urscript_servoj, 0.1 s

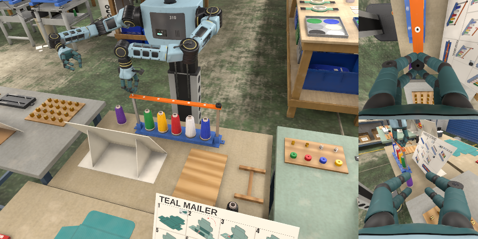R joints -40 61 51 83 134 -92 3, 364 -478 342, 43 81 -40, 88 -47 0, 28, tips 18 -22 131, 19 22 131, -19 22 131, -19 -22 131. L joints 75 -7 -76 71 -109 99 72, 442 -109 277, 0 0 -100, 100 -4 0, 0, tips 19 5 130, 19 -8 131, -19 -8 131, -19 5 131. Torso joints 832. Base. Camera 1393 500 968, -72 -27 -64, -30 95 -7
servoj([-0.6970, 1.0702, 0.8831, 1.4535, 2.3379, -1.6004, 0.0564]) # right
rq_move(191) # right
set_thumb([0.018, -0.022, 0.131]) # right
set_index([0.019, 0.022, 0.131]) # right
set_middle([-0.019, 0.022, 0.131]) # right
set_ring([-0.019, -0.022, 0.131]) # right
servoj([1.3076, -0.1178, -1.3219, 1.2344, -1.9107, 1.7355, 1.2508]) # left
rq_move(255) # left
set_thumb([0.019, 0.005, 0.130]) # left
set_index([0.019, -0.008, 0.131]) # left
set_middle([-0.019, -0.008, 0.131]) # left
set_ring([-0.019, 0.005, 0.131]) # left
set_torso([0.832])
set_base([0.000, 0.000, 0.0000])

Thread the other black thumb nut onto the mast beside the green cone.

rq_move(192) # right
set_middle([-0.019, 0.023, 0.131]) # right
set_ring([-0.019, -0.023, 0.131]) # right
servoj([1.3049, -0.1210, -1.3250, 1.2299, -1.9131, 1.7310, 1.2503]) # left
set_thumb([0.019, 0.001, 0.128]) # left
set_index([0.019, -0.002, 0.128]) # left
set_middle([-0.019, -0.002, 0.128]) # left
set_ring([-0.019, 0.000, 0.128]) # left
set_base([0.000, 0.000, 0.0003])
